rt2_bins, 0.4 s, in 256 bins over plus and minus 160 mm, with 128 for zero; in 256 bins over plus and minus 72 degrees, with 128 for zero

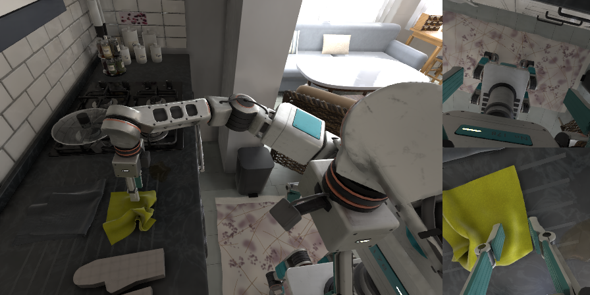R 780 -325 938, 9 0 -100, -6 -100 -1, 40. L 419 -13 1151, 0 0 -100, 0 -100 0, 144. Camera 601 115 1529, -14 -71 -69, -99 14 6

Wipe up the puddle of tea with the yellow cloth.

0 128 128 120 128 128 128 185 128 128 128 128 128 128 0
